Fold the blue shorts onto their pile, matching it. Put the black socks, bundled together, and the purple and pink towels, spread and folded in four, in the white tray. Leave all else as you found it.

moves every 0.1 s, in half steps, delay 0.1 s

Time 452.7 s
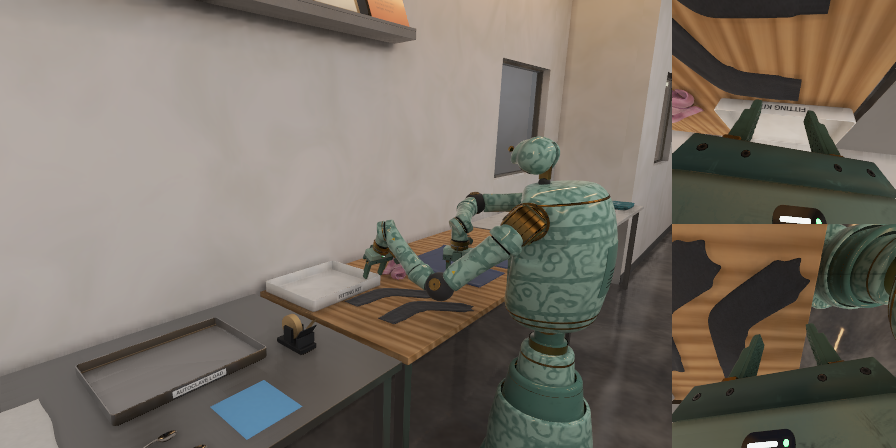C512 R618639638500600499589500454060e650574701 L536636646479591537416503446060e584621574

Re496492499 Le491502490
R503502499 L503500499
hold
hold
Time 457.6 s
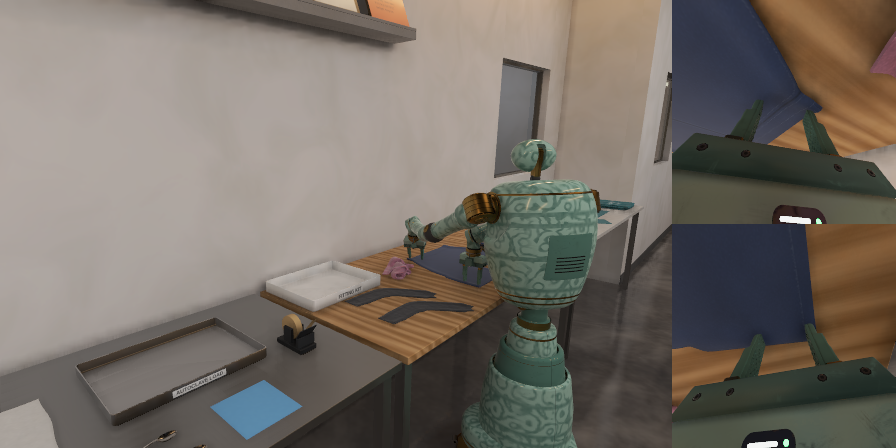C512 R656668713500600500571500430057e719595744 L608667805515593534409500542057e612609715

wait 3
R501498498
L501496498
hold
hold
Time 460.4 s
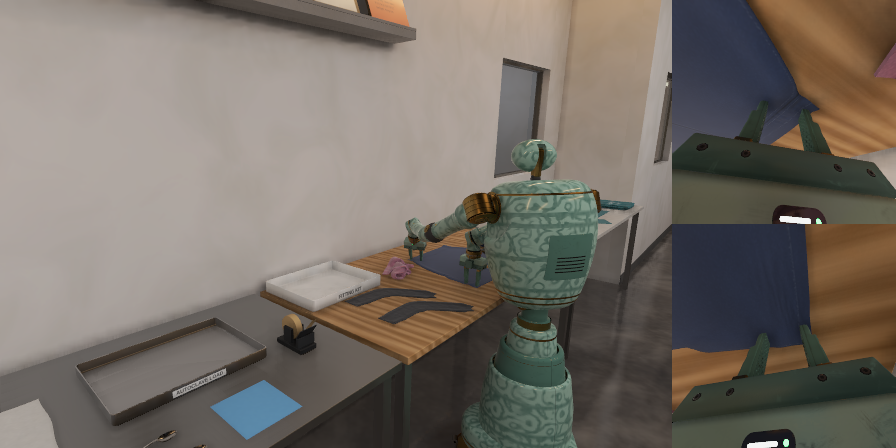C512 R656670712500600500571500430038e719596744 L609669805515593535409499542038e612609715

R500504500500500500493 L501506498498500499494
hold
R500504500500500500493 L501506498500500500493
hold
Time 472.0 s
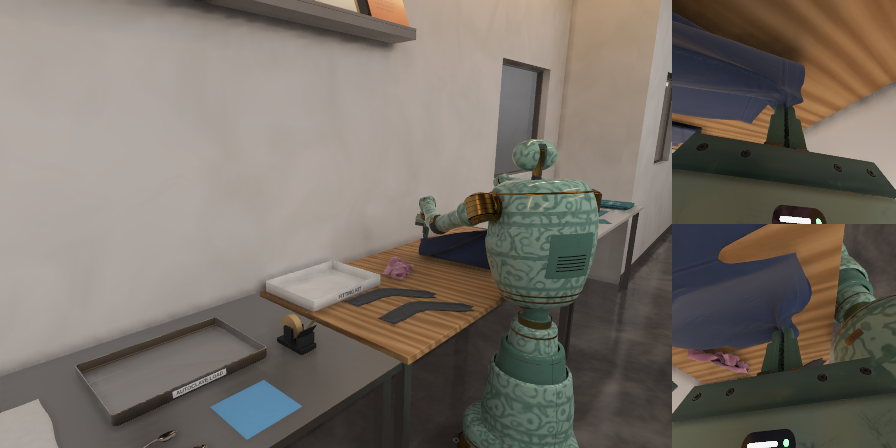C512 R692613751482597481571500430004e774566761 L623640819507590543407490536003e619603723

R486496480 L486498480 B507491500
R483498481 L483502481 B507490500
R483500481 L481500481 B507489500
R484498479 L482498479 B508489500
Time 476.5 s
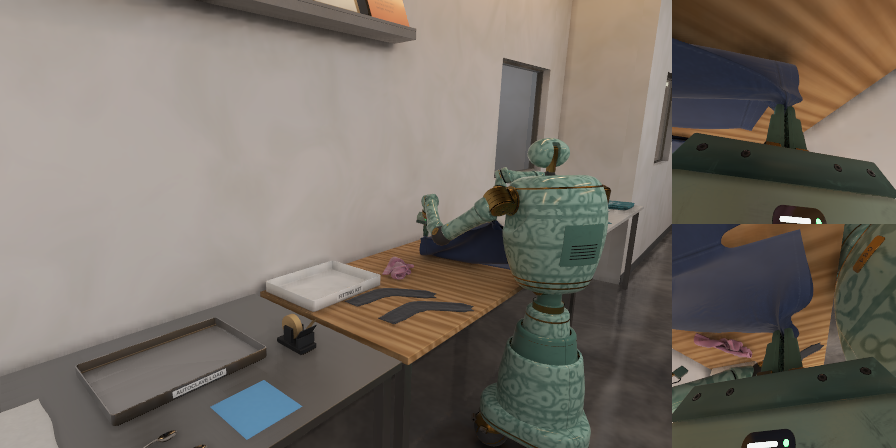C512 R690602754474593473571500429004e772560794 L623639819500593537410483541003e624616732

R501498498
hold
hold
hold
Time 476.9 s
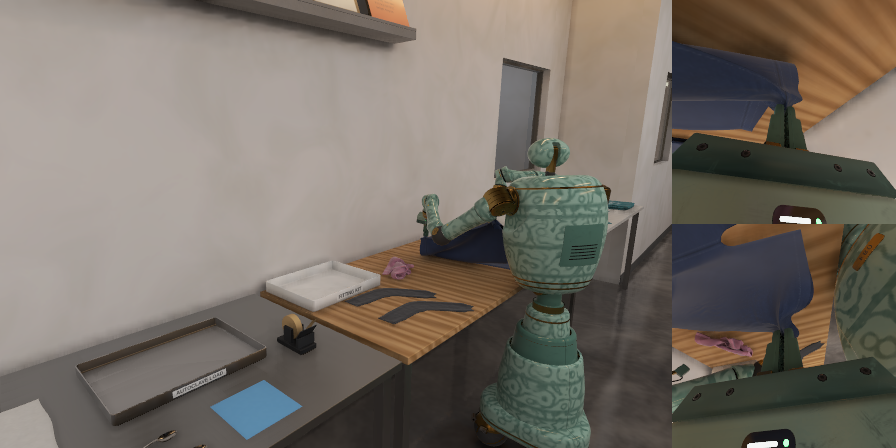C512 R690602754474593473571500429004e772560794 L623639819500593538411483541003e624617731

B501499500
B501498500
L500498500 B502497500
B503496500
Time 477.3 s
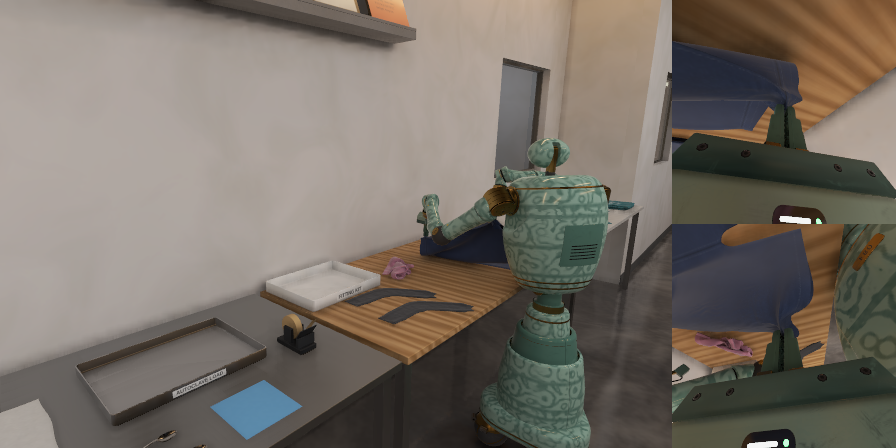C512 R691602755474593473571500429004e773560794 L623639819500593538411483541003e625617732

B503494500
B504493500
B505492500
B505492500
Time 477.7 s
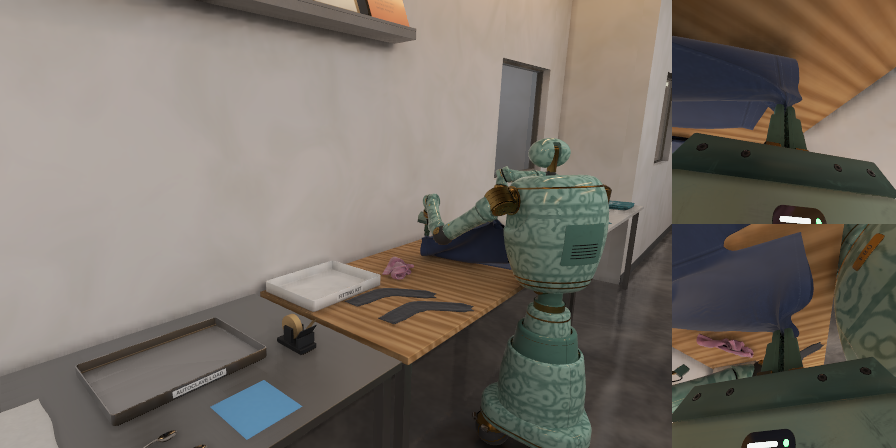C512 R693602757474593473571500429004e775560797 L626638821500593538411483541003e627616735

B506491500
B506490500
B506489500
B507488500
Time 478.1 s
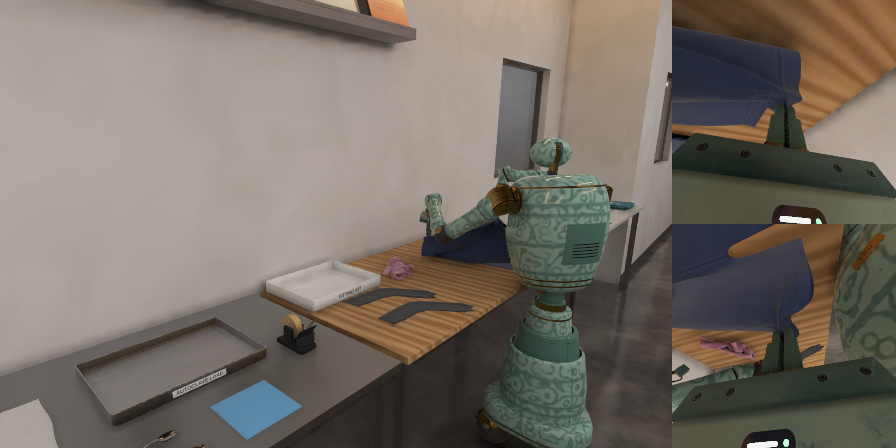C512 R697602760474593473571500429004e779560800 L629639825500593538411483541003e631616738

B508488500
B508488500
B508487500
B509486499
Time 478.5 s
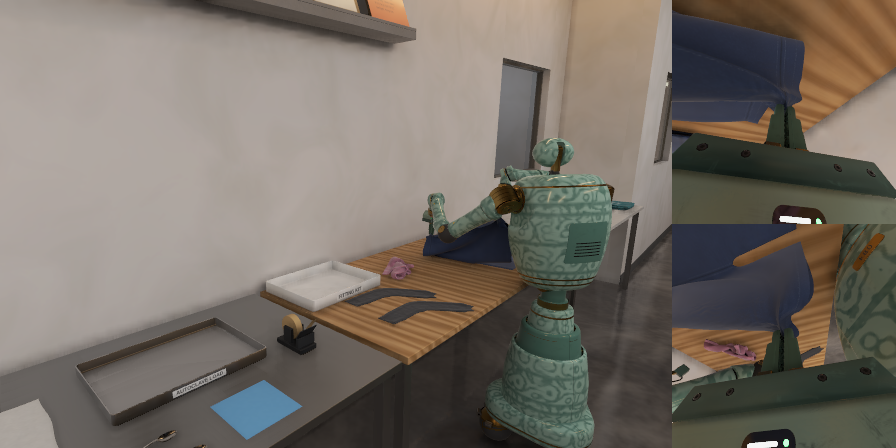C512 R701602765474593473571500429004e783560805 L634639829500593538411483541003e636616743

B509486499
B508486500
B508486500
B509486500
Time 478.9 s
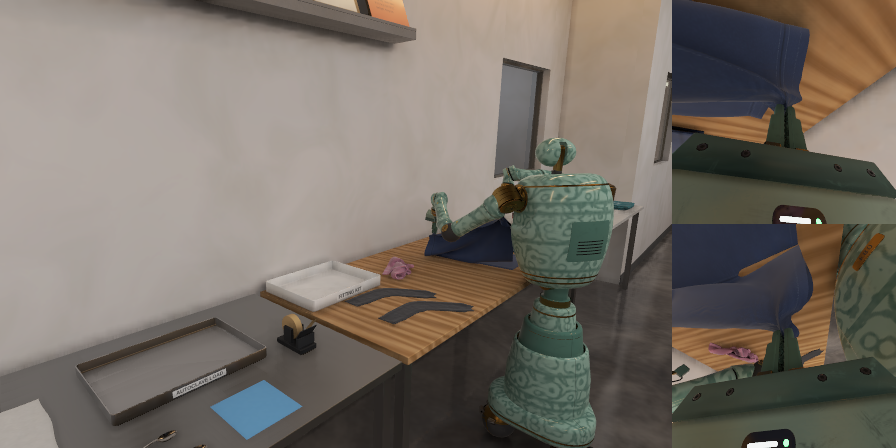C512 R706602770474593473571500429004e789560810 L639639835500593538411483541003e641616748

B509486500
B508487500
B508487500
B508487500
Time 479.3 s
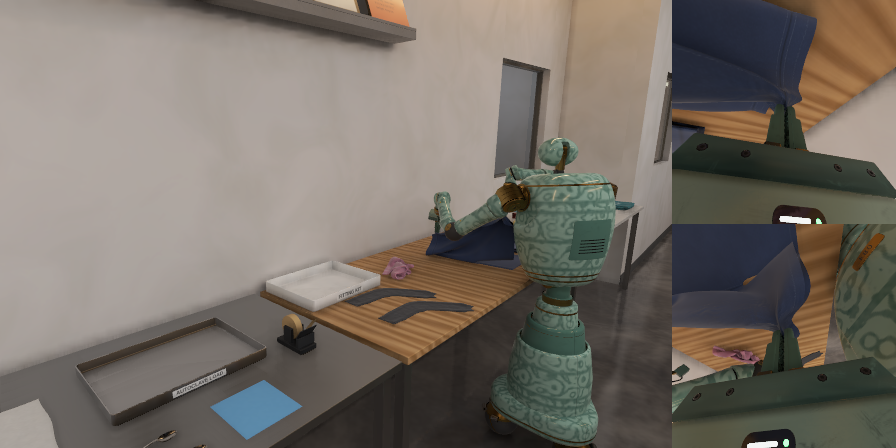C512 R712602775474593473571500429004e794560815 L644639840500593538411483541003e646616753

B508487500
B507488500
B507489500
B507490500
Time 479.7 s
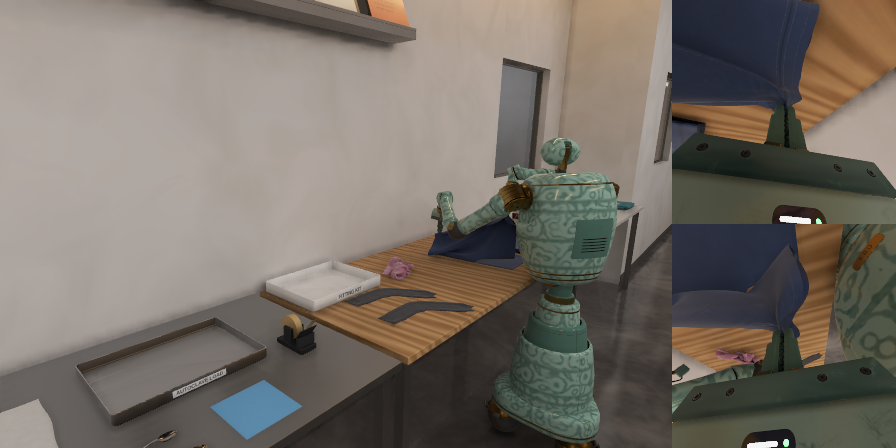C512 R716602780474593473571500429004e798560820 L649639844500593537411483541003e650616758

B506490500
B505491500
B505492500
B505493499
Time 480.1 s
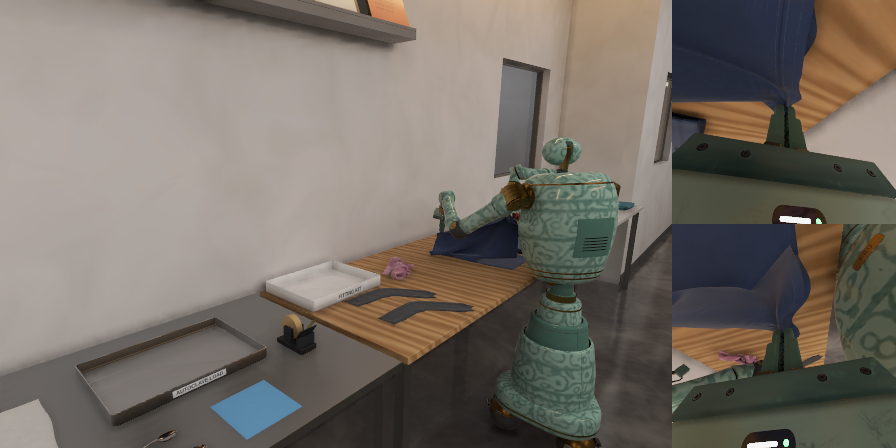C512 R720602783474593473571500429004e802560823 L652639848500593538411483541003e654616761

B504494500
B503495500
B502496500
B502497500
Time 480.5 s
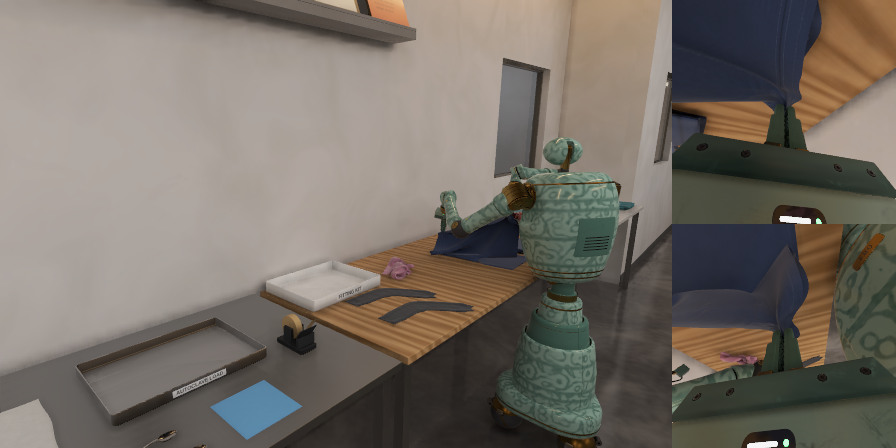C512 R722602786474593473571500429004e804560825 L655639850500593538411483541003e656616763

hold
hold
hold
hold
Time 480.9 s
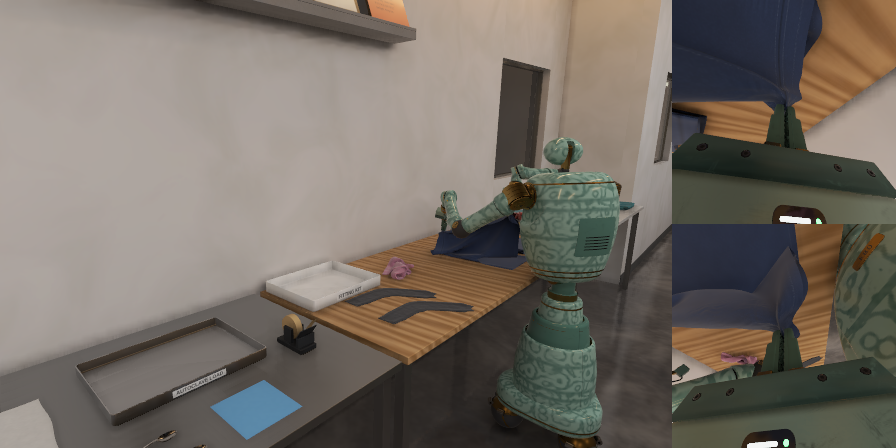C512 R722602786474593473571500429004e804560825 L655639851500593538411483541003e656616764

hold
hold
hold
hold
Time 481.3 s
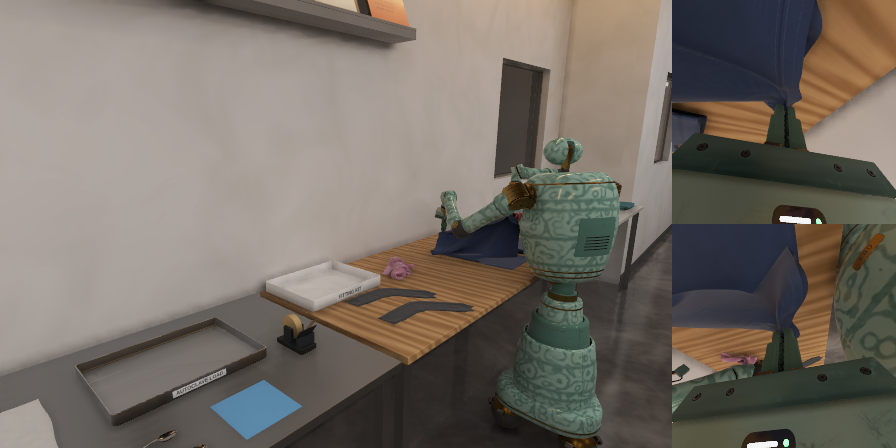C512 R722602786474593473571500429004e804560825 L655639851500593538411483541003e656616764

hold
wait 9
R501498498497500503500 L501498498497502503500
R501500498493500508500 L503500499494502504500
R503500499487500512500 L504500501491502507500
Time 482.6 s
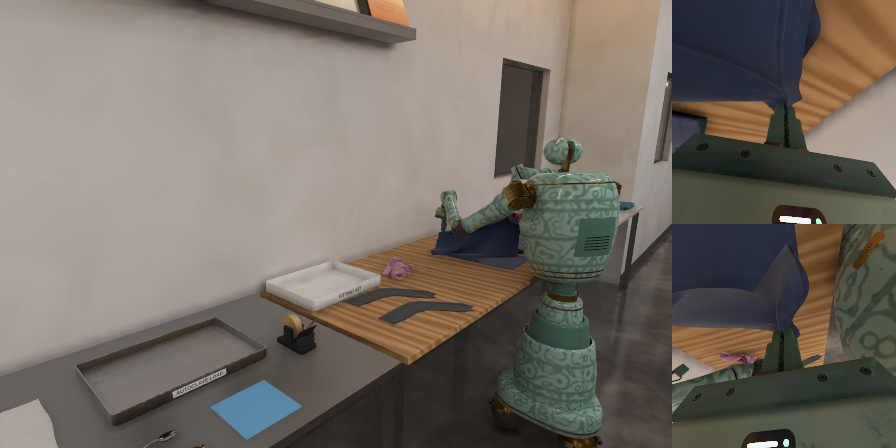C512 R722602786471591471571500429004e805562826 L655639850499593535411483543003e656616765

R503500499484500516500 L502500501488504511500
R503500499483500517500 L503500499488506511500
R503500499483500517500 L503502499488506511500
R503498499481500517500 L503502499488504511500
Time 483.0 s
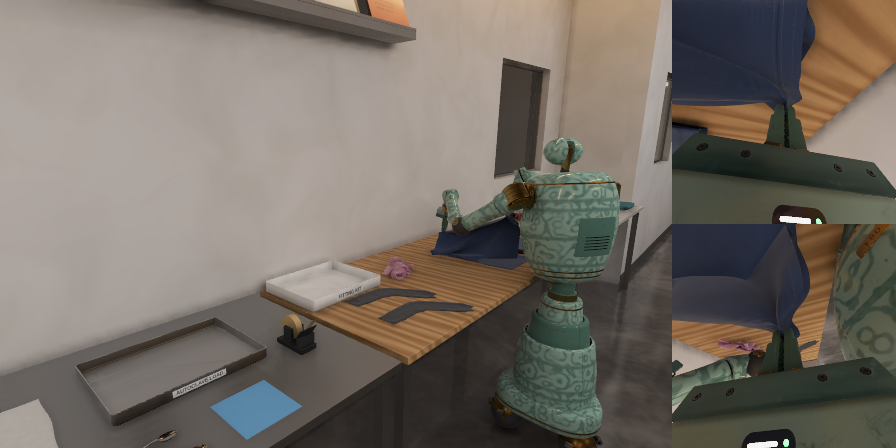C512 R723603786460582460571500429004e812573827 L656639851493596527414480548003e658613769

R503498499481500517500 L502500501488504511500
R503498499483500517500 L502500501488506511500
R503498499483500517500 L503498499488506511500
R503498499483500517500 L503500499488504511500
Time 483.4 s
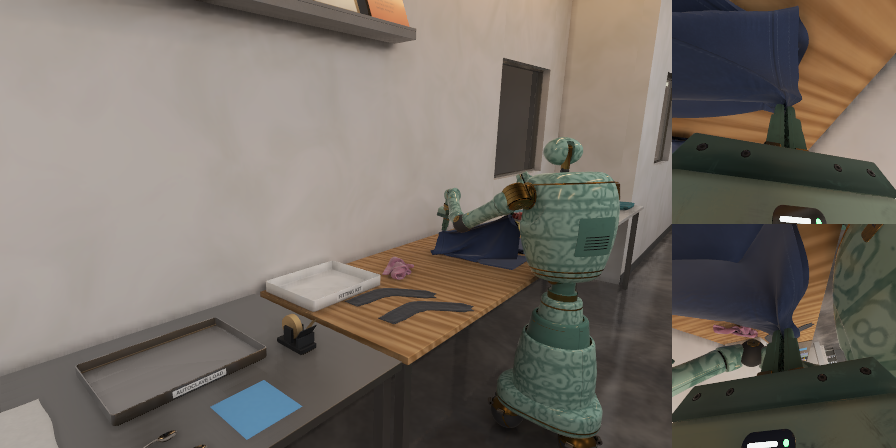C512 R723602786450570450571500429004e819584826 L656640851486597518418479553003e660611773

R503498499483500517500 L503500499488504511500
R503498499481500517500 L501500498488506511500
R503498499481500517500 L502498501488506511500
R504498499483500517500 L502500501488504511500
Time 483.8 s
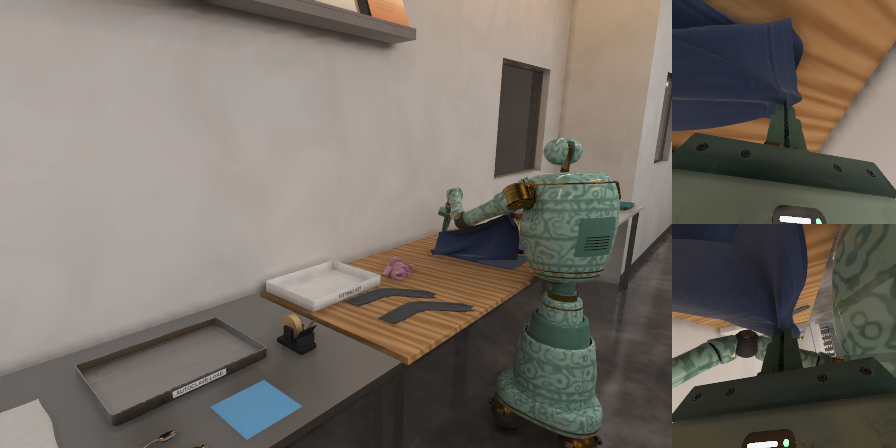C512 R723602786441556441571499429004e824594824 L656640851479597509422478558003e663608777

R504496499483500517500 L503498499488504511500
R503496499483500517500 L503500499488506511500
R503498499484500516500 L500498500488504511500
R502498501487500512500 L503498499491504507500
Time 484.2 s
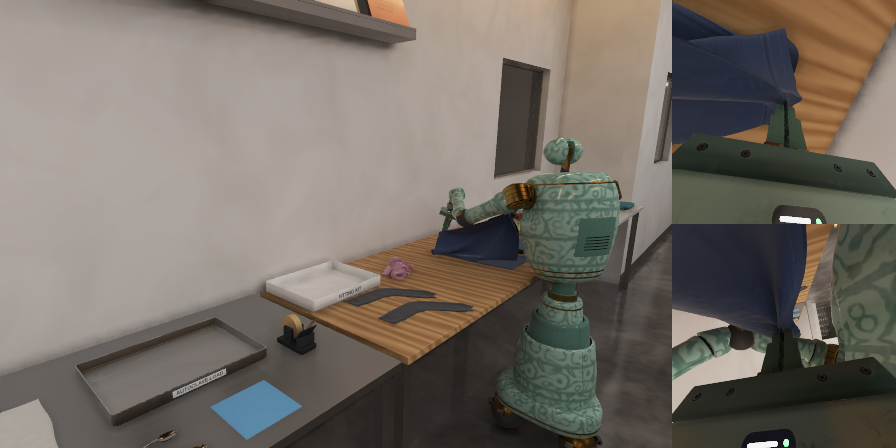C512 R724602786435540435571500429004e828604819 L657640851471596500425478563003e666606781

R504498501490500509500 L503498499494504504500
R503498499
L500498500499500502500
hold
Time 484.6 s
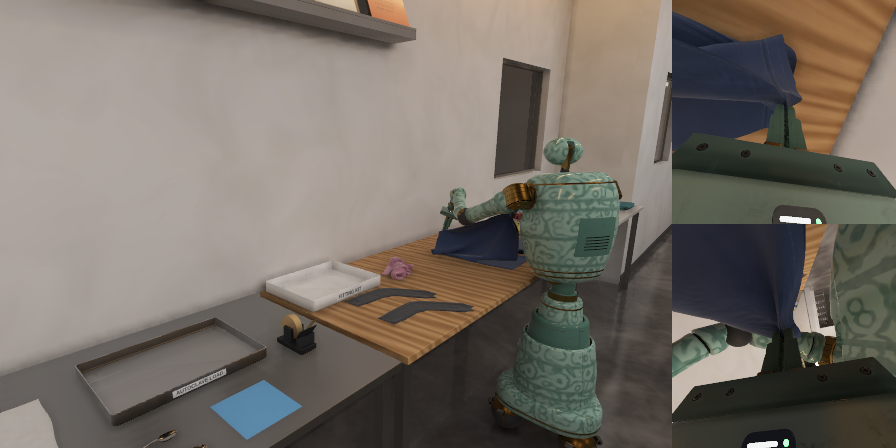C512 R724602787434534434571500429004e829607818 L657640851469595498427478565003e668605782

L501500498500500500500
hold
hold
L500498500
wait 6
R491502488499500502500 L499500497
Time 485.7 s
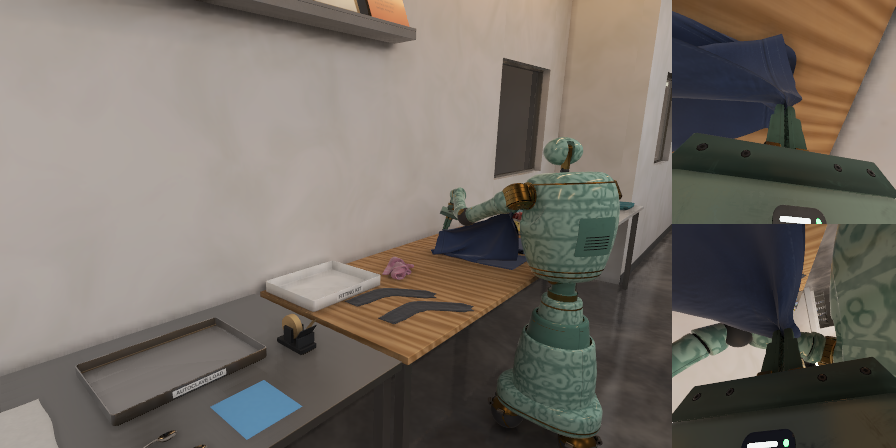C512 R724602787434534434571500429004e829607818 L657640851469595498427478565003e668605782

R481504476 L496504494
R473508467499500502500 L493506491
R468510463499500504500 L493506491
R472512465497500503500 L494508494
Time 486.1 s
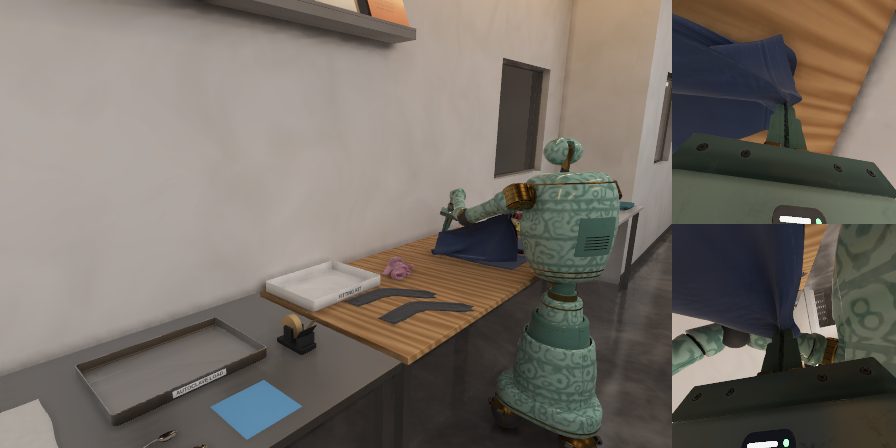C512 R720603781433533433571500429004e823610816 L656641850469595498427478565003e666606781

R480516474 L495508496
R490516486499500502500 L499508497
R500516494 L501510498
R508520503499500502500 L504510501
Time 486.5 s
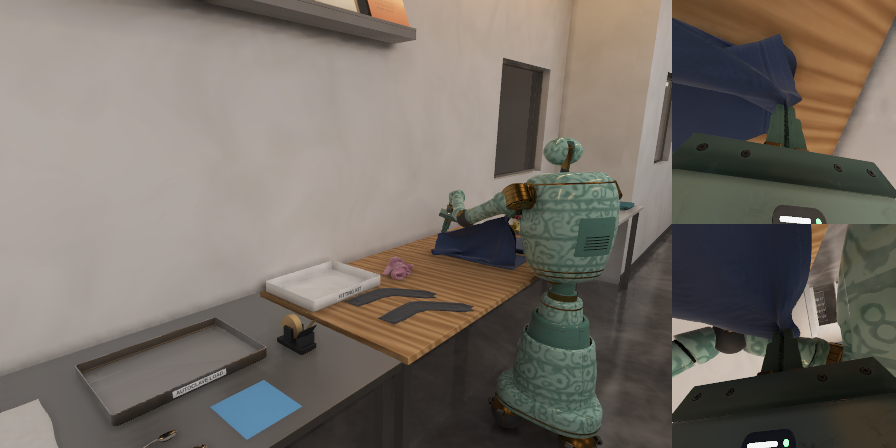C512 R716607777433531433571500429004e821614814 L655643849469595498427478565003e666607780

R514522509 L505508504
R520524516 L506508506
R524524521 L507510509
R529526525 L509510510
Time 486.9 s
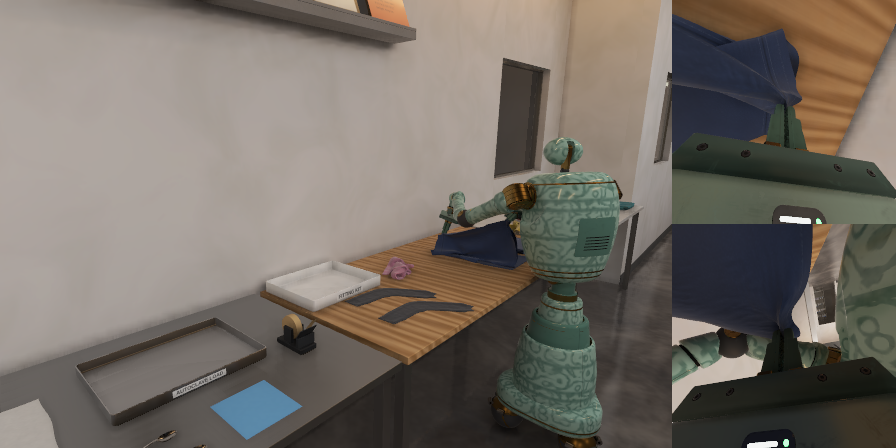C512 R719612780433531433571501429004e826616812 L656646850469595497427478565003e667607781

R531526528 L509510510
R532528528 L511510510
R532528528 L511510510
R531528528 L509510510
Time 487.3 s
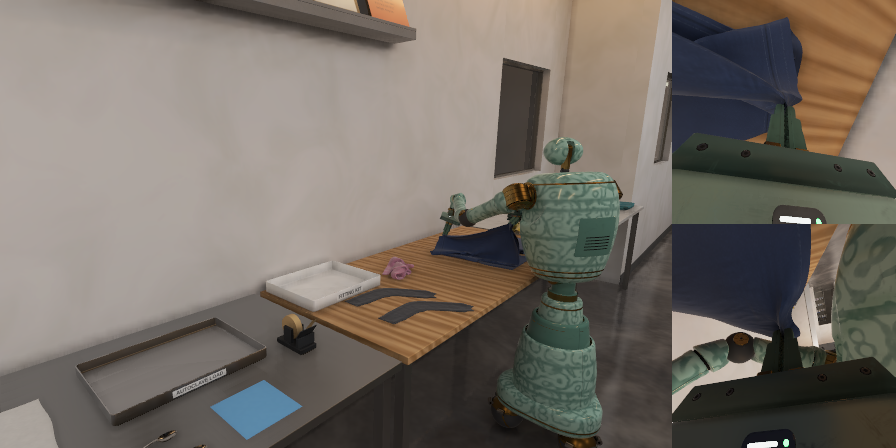C512 R726619786433531433571501429004e833618810 L658649853469595497427478565003e670606783

R529528525 L509510510
R527528525501500498500 L509510510
R526528524 L508508507
R524528521503500497500 L506508506
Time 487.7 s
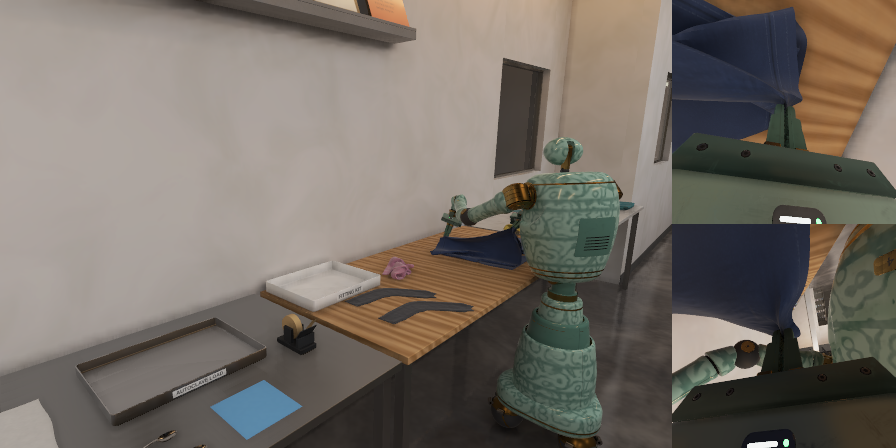C512 R733625792433531433571500429004e838619808 L660651855469595497427478565003e672605785

R524528521504500495500 L506510506
R524530521504500495500 L508508507
R524530521503500497500 L508508507
R524528521505500498500 L506508506
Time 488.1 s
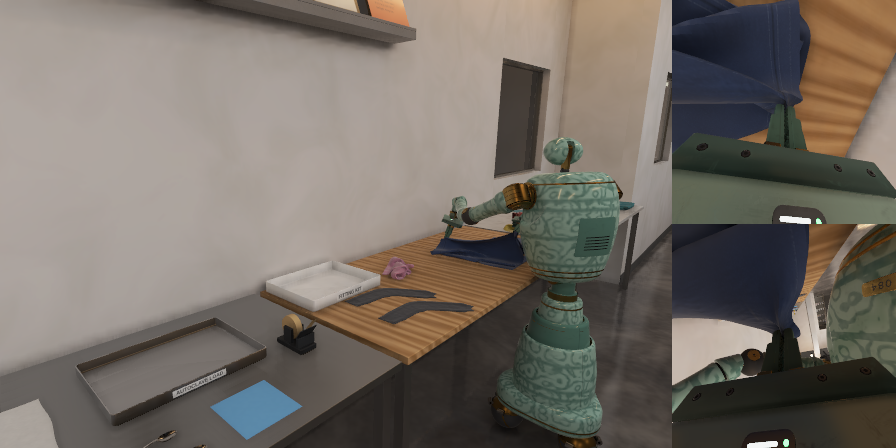C512 R738632797434535434571500429004e842618807 L662653857469595497427478565003e674604786

R524528521504500495500 L506508506
R524530521504500495500 L506510506
R522530521503500497500 L506510506
R522530521503500497500 L506508506
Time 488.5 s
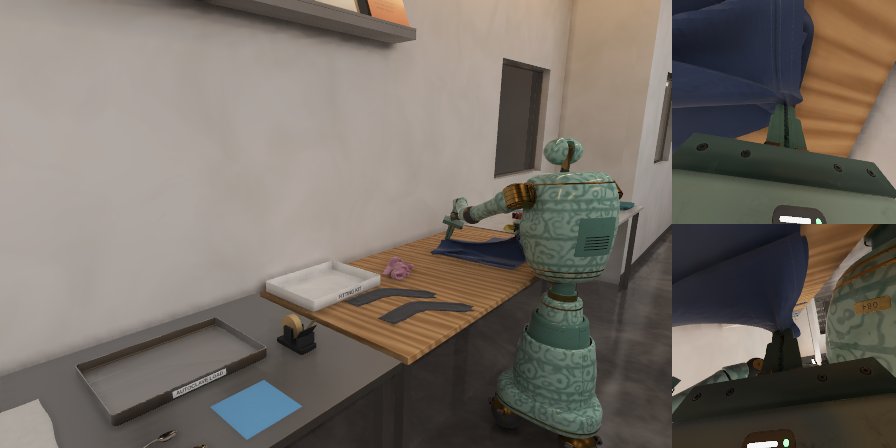C512 R744638802435538435571500429004e844618806 L663656858469595497427478565003e677603788

R521530518504500495500 L506508506
R521530518506500494500 L506510506
R521532520509500493500 L506510506
R521532520512500489500 L506510506
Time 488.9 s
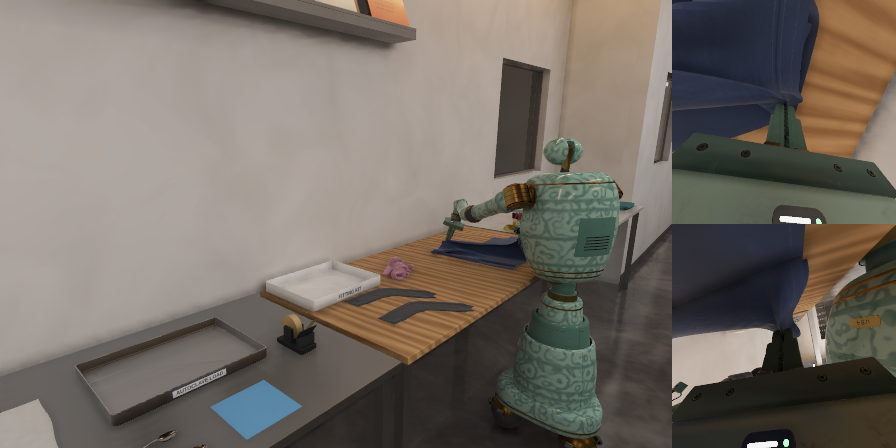C512 R748645807436543436571500429004e846618805 L664658860469595497427478564003e679602789

R519534519514500486500 L504510506
R519534519516500484500 L504512506
R519534517516500484500 L504512506
R519532517516500484500 L506510506
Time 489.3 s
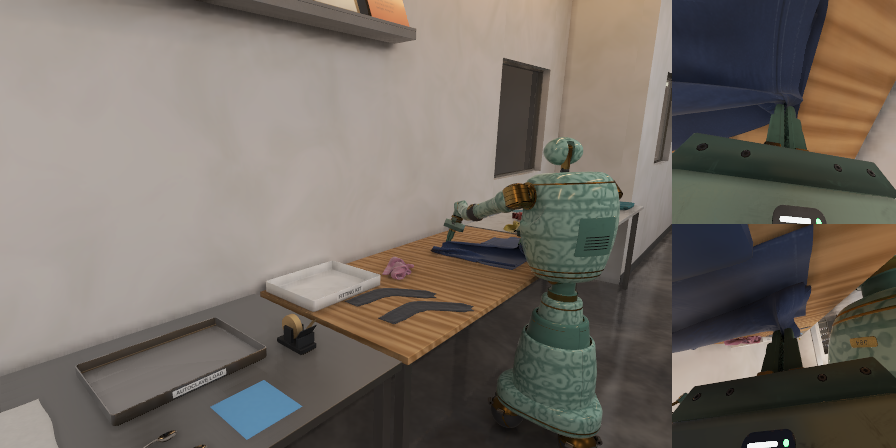C512 R752653811441556442571500429004e847616807 L666661861469595497427478564003e683600791

R519532517516500484500 L506512506
R519534517516500484500 L504512506
R518534515514500484500 L502510505
R515526512511500487500 L501508504
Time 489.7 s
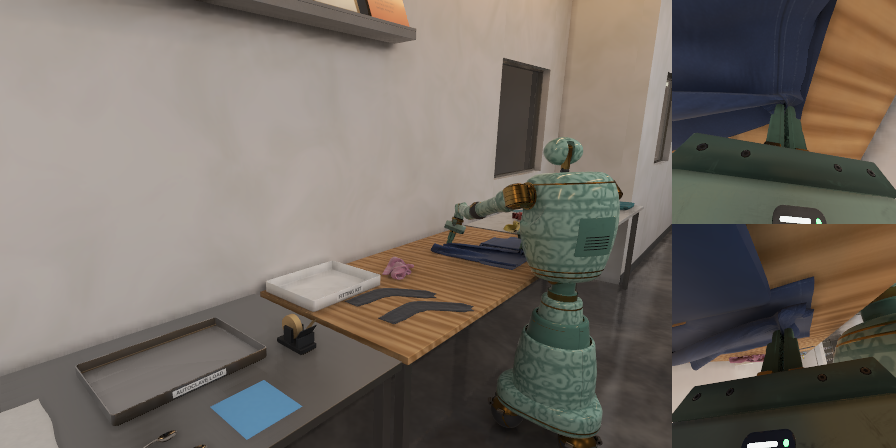C512 R756661815448569449571501429004e847615807 L667664863469595497427478564003e687598793

R510518508510500491500 L501506503
R508510503
hold
hold
